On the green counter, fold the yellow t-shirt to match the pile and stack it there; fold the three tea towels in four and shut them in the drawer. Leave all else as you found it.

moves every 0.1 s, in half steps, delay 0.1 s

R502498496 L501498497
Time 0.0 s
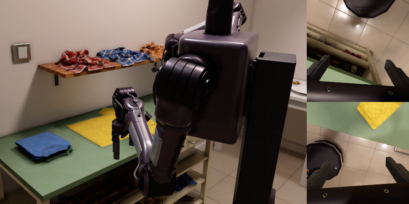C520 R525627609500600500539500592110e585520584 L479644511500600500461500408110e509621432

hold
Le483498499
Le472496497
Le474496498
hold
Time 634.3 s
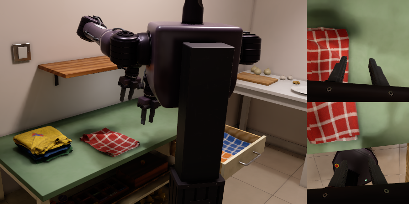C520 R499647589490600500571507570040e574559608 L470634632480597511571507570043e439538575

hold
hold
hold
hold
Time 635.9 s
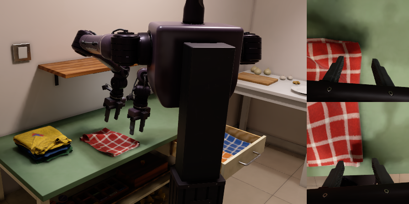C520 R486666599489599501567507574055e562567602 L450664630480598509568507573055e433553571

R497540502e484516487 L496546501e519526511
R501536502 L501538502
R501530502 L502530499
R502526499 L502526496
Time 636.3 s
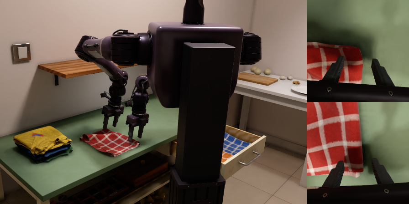C520 R485675600489599501567507574055e559571600 L449674631480598509568507573055e436559573

R501520497 L502520499
R503516498 L501514497
R503510498500500500495 L502508499500500500494
R501504497 L502504496
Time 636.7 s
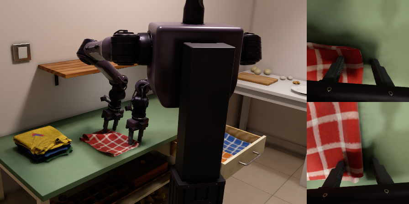C520 R485679600489599501567507574055e558574598 L449679631480598509568507573055e438562573

R498500494500500500489 L500500493500500500489
R497500492 L497500492
R498500494500502500491 L496500493500500500494
R498500494 L495498492
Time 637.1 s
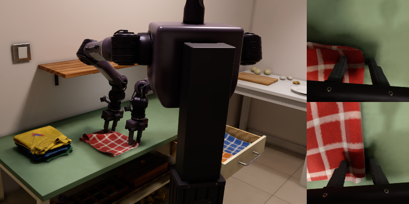C520 R484679599489599501567507574038e557575597 L448679630480598509568507573038e438562573

R498500494501500502494 L496498493501498502494
R497500492 L496500493
R498500494500500500495 L498500494500500500494
R497500492 L497500492
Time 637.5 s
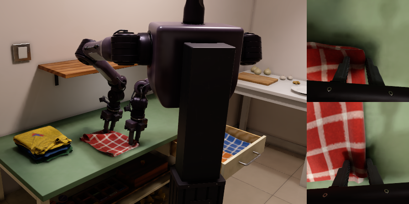C520 R483679598488599501568507573027e557575597 L447679629480598509567507574027e437562572

R497502492500500500493 L496500493500500500494
R497500492 L495500492
R496502491500500500493 L495500492500500500494
R495502489 L495500492
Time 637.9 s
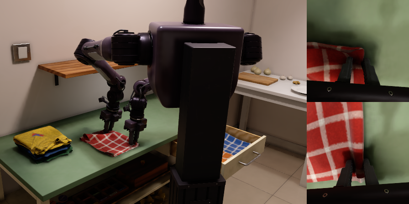C520 R482679597489599501568507573016e556575596 L447679628480598509567507574016e435562571

R495502489500500500492 L493500493500500500492
R495502489498500501493 L492500491501500502492
R495502489498500501495 L493502490
R495502489498500501495 L495502492498500501500
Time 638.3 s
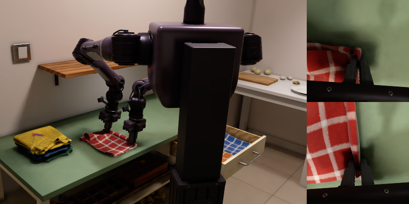C520 R481679596489599501568507573010e554575596 L446679627480598510567506574006e434561570

R497502492500500500495
hold
R500504493498498501495
R500504493498498501495
